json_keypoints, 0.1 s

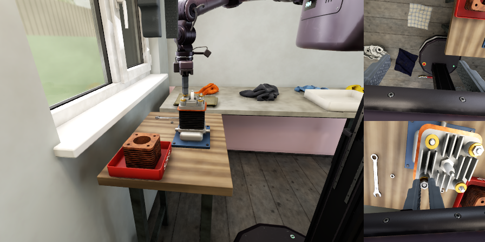R 463 -231 194, 0 -1 -100, -26 97 -1, 12. L 434 227 399, 0 0 -100, 0 -100 0, 110. Base. Camera 369 512 383, 14 -91 -40, -99 -14 -2
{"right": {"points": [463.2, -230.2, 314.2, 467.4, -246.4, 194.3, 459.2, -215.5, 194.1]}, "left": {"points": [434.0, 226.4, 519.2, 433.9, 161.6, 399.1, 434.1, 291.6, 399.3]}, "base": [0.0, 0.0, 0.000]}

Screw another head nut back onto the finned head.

{"right": {"points": [463.8, -230.7, 313.6, 461.8, -240.2, 193.5, 465.9, -220.5, 193.6]}, "left": {"points": [433.9, 226.4, 519.3, 433.9, 161.5, 399.3, 434.0, 291.5, 399.3]}}
